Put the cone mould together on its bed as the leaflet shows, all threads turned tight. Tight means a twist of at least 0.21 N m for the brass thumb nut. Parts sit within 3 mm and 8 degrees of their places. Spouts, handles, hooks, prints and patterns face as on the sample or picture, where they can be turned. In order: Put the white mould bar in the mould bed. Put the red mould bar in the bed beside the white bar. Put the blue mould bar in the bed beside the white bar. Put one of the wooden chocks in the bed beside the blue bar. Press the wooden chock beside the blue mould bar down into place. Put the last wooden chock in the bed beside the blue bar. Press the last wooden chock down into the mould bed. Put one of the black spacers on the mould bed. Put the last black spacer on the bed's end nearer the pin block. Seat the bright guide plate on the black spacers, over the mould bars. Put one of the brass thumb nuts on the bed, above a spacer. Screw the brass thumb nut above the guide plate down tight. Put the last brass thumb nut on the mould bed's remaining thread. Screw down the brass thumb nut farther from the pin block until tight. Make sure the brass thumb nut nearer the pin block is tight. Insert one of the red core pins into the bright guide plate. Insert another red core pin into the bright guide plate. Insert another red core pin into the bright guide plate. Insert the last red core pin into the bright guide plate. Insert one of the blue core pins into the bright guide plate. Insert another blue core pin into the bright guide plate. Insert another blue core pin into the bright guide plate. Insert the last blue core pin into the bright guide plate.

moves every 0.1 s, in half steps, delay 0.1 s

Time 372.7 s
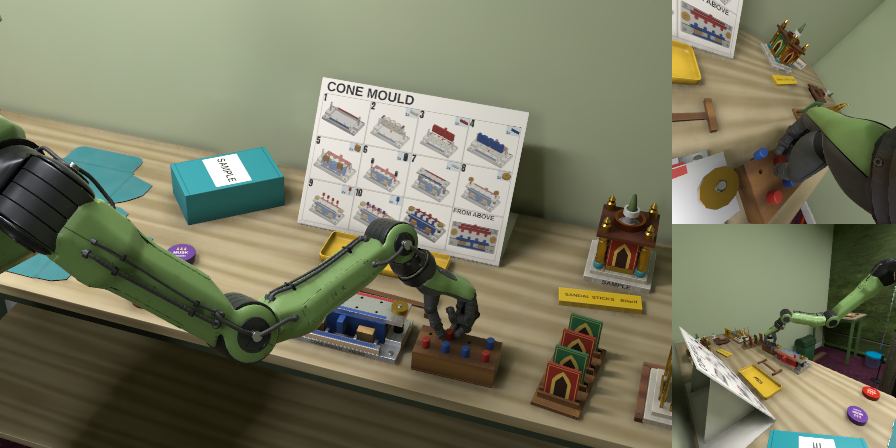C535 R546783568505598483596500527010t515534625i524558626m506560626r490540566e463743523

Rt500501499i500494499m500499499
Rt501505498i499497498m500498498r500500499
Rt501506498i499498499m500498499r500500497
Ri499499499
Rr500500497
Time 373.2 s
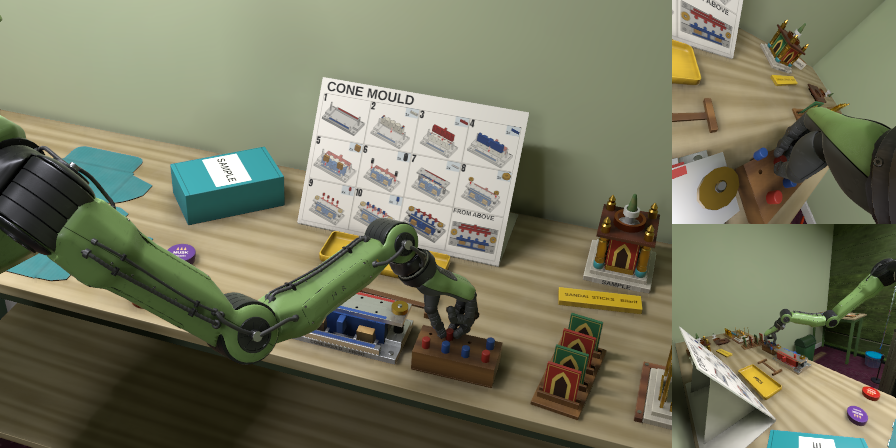C535 R546783568505598483596500527007t515535624i524556626m506558625r490540564e463743523

hold
hold
R500482500500502500500
R500464500500504500500
R500454500500504500500
R496454502500504500500t500504499i499497499r500501499
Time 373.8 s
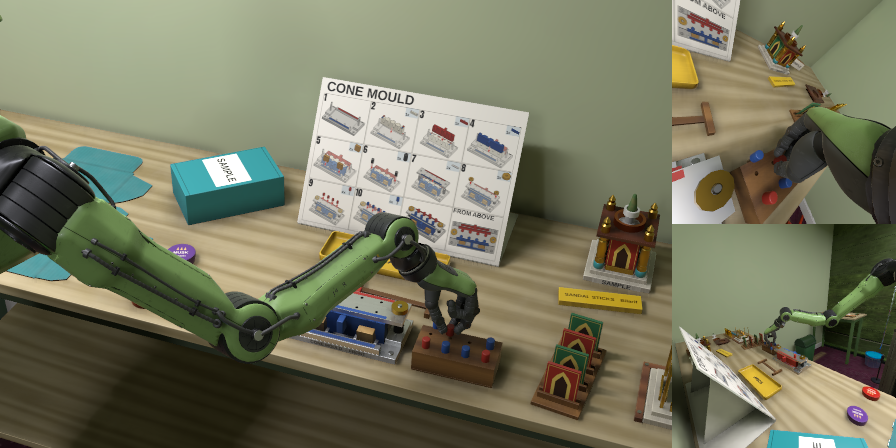C535 R547779568505599483597500526007t515536624i524556626m506558626r490540562e464742523

R485450510500498500500
R473446521499492498500
R452448533499486498500
R436452541499480498500
R426460544498476496500
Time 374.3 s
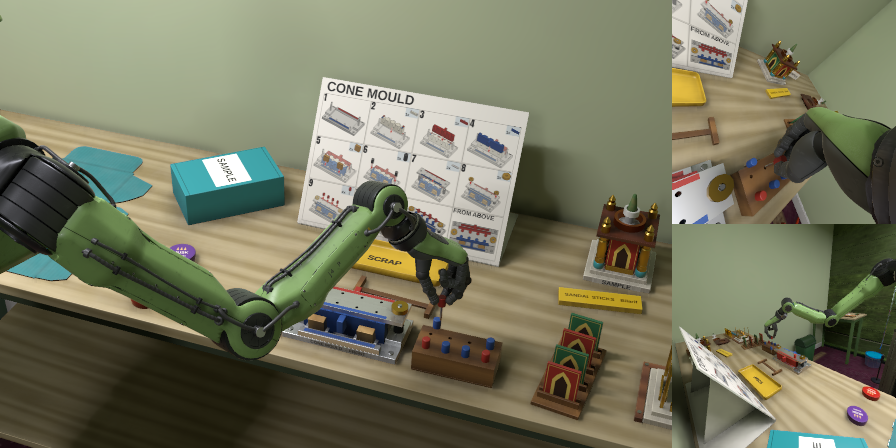C535 R541766572507598483595499530007t515535624i524556626m506558626r490541561e464742524

R422470544499474498500
R419486543500472500500
R416502542500472500500
R417514540501472502500
R421520535501474502500
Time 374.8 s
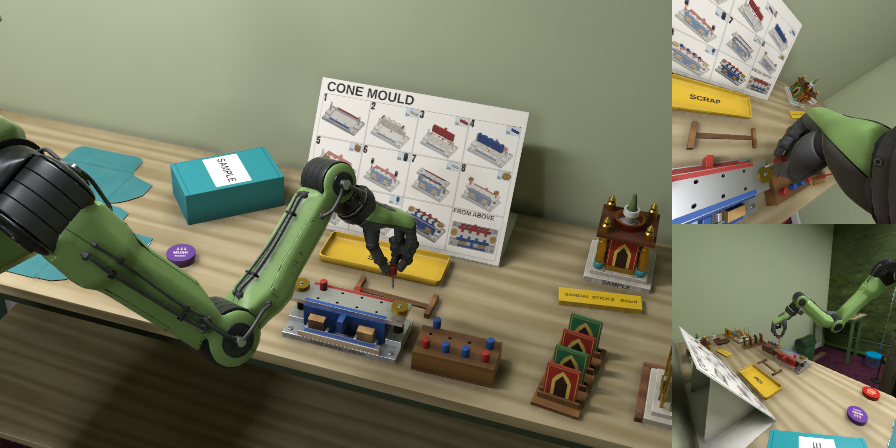C535 R520759584513598485585497552007t515535624i524556626m506558626r490541561e455749527

R432524529501478502500
R445522525501482502500
R460518519499486503500
R471514513499490503500
R483508507501496502500
